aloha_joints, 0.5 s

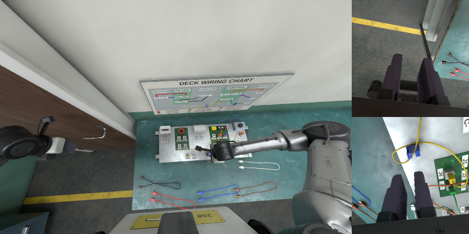R joints 62 51 -120 131 39 -70 11, 248 -222 135, 0 -3 -100, 99 -10 0, 14. L joints 57 97 -75 132 81 -74 36, 300 450 337, 0 0 -100, 0 -100 0, 24. Torso joints 608. Base. Head -4 69. Camera 216 -3 851, 36 -2 -93, -6 -100 0
[1.001, 1.699, -1.309, 2.300, 1.416, -1.297, 0.634, 0.26, 1.083, 0.897, -2.094, 2.294, 0.685, -1.214, 0.200, 0.15, 0.608, 0.000, 0.000, 0.000, -0.063, 1.201]

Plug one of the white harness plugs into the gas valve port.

[1.002, 1.699, -1.308, 2.300, 1.417, -1.298, 0.635, 0.26, 1.056, 0.983, -2.001, 2.326, 0.868, -1.378, 0.676, 0.30, 0.607, 0.000, 0.000, 0.000, -0.063, 1.201]
